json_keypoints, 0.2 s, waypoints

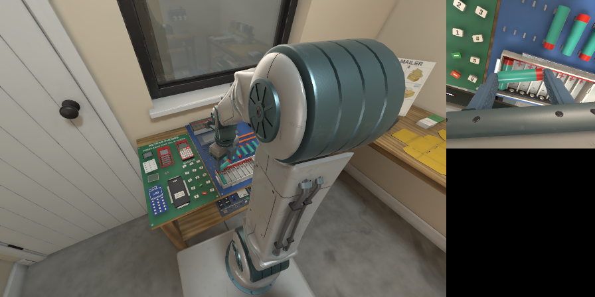R 378 -34 73, 0 0 -100, 44 -90 0, 64. Base. Camera -2 121 586, 64 -25 -72, -37 -93 0
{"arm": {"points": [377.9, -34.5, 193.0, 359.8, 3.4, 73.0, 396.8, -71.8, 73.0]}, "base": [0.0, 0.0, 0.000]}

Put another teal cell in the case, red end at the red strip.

{"arm": {"points": [363.0, -35.1, 189.4, 334.2, -13.6, 69.2, 392.1, -57.7, 69.5]}, "base": [-0.2, 0.0, 0.000]}
